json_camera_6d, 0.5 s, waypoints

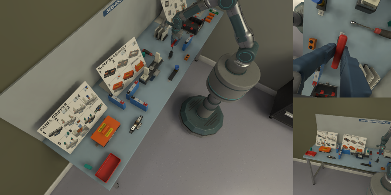R 226 -471 1590, -5 49 87, -85 -48 22, 17. Base. Camera 1334, 6 -47 -88
{"arm": {"position": [0.226, -0.471, 1.590], "rotation": [-0.523, 0.728, -0.444, -0.851, -0.478, 0.218], "gripper": 0.017}, "base": [0.000, 0.000, 0.000]}

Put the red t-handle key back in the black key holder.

{"arm": {"position": [0.226, -0.464, 1.601], "rotation": [-0.523, 0.728, -0.444, -0.851, -0.479, 0.216], "gripper": 0.000}, "base": [0.000, 0.000, 0.000]}
